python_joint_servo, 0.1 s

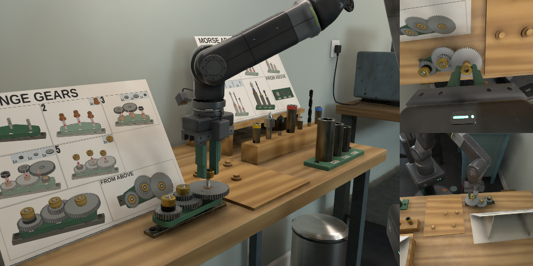R joints -19 37 79 0 63 -132, 575 108 83, 0 0 -100, -49 -87 0, 27. Torso joints 391. Camera 374 917 365, 25 -94 -23, -97 -26 0
arm.servo_j([-0.329, 0.654, 1.385, 0.004, 1.101, -2.302])
arm.gripper.move(0.027)
torso.move(0.391)

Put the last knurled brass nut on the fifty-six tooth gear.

arm.servo_j([-0.330, 0.654, 1.391, 0.004, 1.095, -2.300])
arm.gripper.move(0.014)
